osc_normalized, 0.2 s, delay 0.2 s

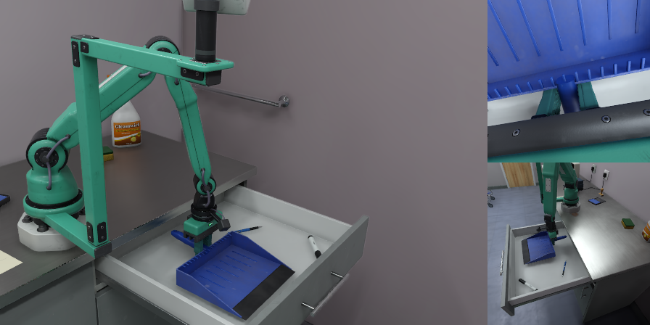R 297 -210 37, 0 0 -100, -99 -11 0, 22. Camera -476 -976 758, 71 59 -38, 65 -76 5

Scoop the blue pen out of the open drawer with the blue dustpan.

[-0.041, 0.008, 0.007, -0.014, -0.003, 0.212, 1.00]
